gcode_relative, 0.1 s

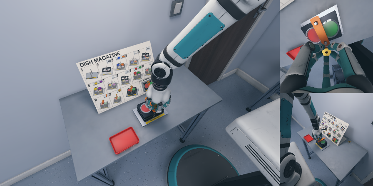R 403 323 134, 0 0 -100, -95 -31 0, 21, tips 0 -20 146, 18 -6 147, 11 15 147, -10 14 147, -17 -6 146. Base. Camera 105 537 687, 57 -24 -78, -39 -92 0

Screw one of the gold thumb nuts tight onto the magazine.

G91 G1 X3.8 Y-0.2 Z-1.2 A0.1 B0.2 C2.3 S6.4
